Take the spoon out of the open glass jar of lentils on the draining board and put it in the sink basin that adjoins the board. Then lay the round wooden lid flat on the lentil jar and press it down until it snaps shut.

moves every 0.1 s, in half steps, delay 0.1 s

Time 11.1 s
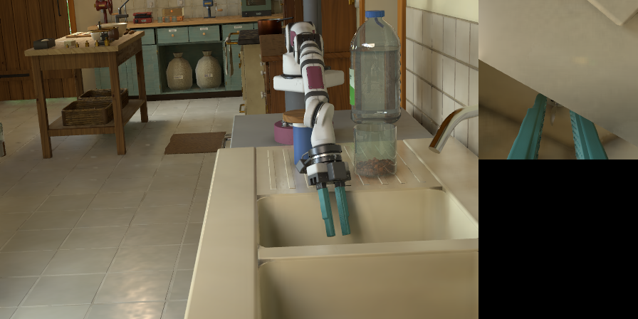C514 R543632612509591458588512545026

R495412517502502500503
R491404527509512495500
R488410536518524489509
R481426552530542481500
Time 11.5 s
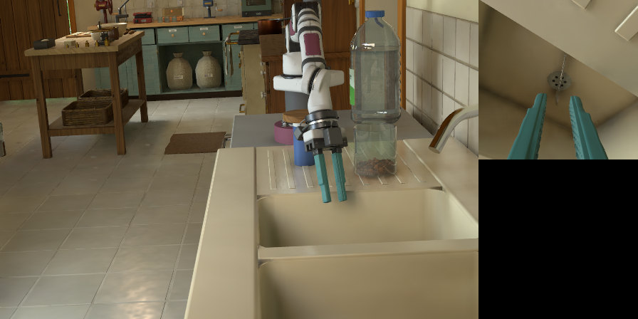C514 R541612618509592463593506537026

R475438563541558474514
R472448568547566471500
R474452573550570470500
R473458575552574470500
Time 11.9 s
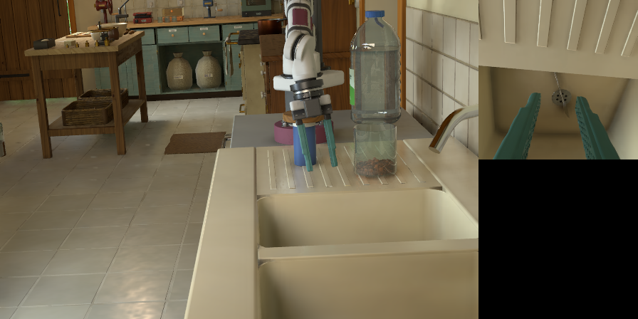C514 R536601630515597484599484497040

R476462573553574472500
R476464571555574473500
R478466571555572473500
R478470571557572475500
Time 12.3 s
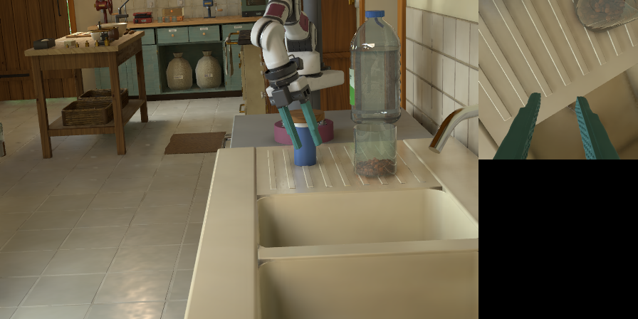C514 R531591647536593509571479433040

R478474569559572475500
R479476567559570475500
R479478567561568474500
R479480565561566474500
